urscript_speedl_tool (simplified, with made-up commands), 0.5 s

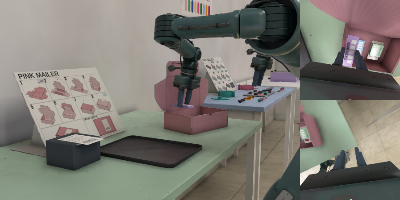R 495 144 1577, -15 98 15, 71 0 70, 30. L 137 210 1393, -14 98 15, 77 1 64, 31. Base. Camera 326, 0 14 99, 100 1 0

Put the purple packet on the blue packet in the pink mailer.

right: speedl(in_tool([0.000, 0.000, 0.000, 0.00, 0.00, 0.00]), a=5)
right: rq_move(185)
left: speedl(in_tool([0.003, 0.076, 0.006, 0.00, 0.01, -0.02]), a=5)
left: rq_move(194)
set_base([0.000, 0.000, 0.000])
